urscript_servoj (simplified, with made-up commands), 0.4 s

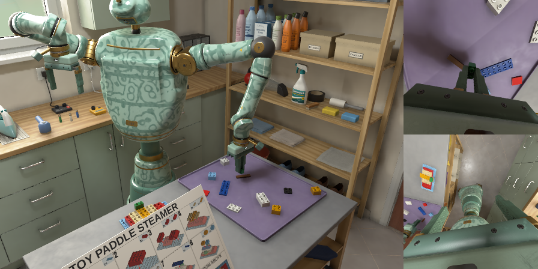R joints 126 25 -99 99 -96 111 -145, 403 -84 446, 0 0 -100, 0 -100 0, 110. L joints -3 109 -65 122 62 -25 111, 141 502 72, 0 1 -100, 87 -49 0, 15. Torso joints 448. Base. Camera 1313 773 838, -83 -31 -45, -35 94 -1
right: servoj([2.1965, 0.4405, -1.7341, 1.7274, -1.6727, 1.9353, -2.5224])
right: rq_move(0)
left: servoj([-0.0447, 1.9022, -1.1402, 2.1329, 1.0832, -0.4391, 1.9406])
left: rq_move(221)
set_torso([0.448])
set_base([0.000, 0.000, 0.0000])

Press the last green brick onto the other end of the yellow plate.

left: servoj([-0.0991, 1.6584, -0.6624, 2.1233, 1.4173, -0.9872, 1.5703])
left: rq_move(237)
set_base([0.000, 0.000, -0.0002])
